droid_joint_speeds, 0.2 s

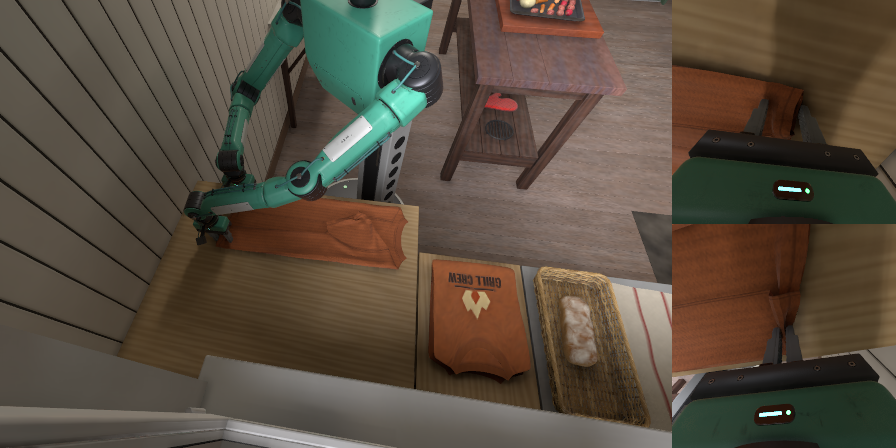R joints 32 26 -56 95 41 -94 12, 521 -128 817, 0 0 -100, 64 -77 0, 7. L joints 62 -6 -83 36 65 -77 -97, 684 -27 815, -4 6 -100, 64 -77 -8, 46. Torso joints 760. Base. Camera 734 683 1871, -33 -39 -86, -76 65 -1

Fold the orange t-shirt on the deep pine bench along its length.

[0.00, 0.00, 0.00, 0.00, 0.00, 0.00, 0.00, 0.96, -0.01, 0.03, 0.01, 0.04, 0.01, -0.02, 0.01, 0.61, 0.000, 0.000, 0.000, 0.00]
